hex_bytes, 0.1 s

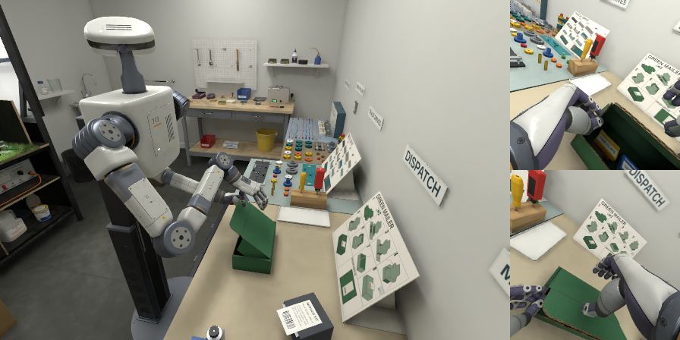R 0 591 811, 12 99 -1, 98 -12 -17, 66, tips 15 6 124, 21 87 125, 4 87 125, -12 88 121, -27 88 109. L -18 693 894, 66 47 -58, -66 0 -75, 1, tips 16 -37 125, 22 -54 126, 4 -51 125, -13 -50 121, -27 -49 109. Base. Camera 812, 0 47 88, 100 -1 0

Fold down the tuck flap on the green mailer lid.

8217EB812800800800512800800800800800800800800800800800800800800800800800800800800800FFF800800800800800800800800800800800800800800800800800800
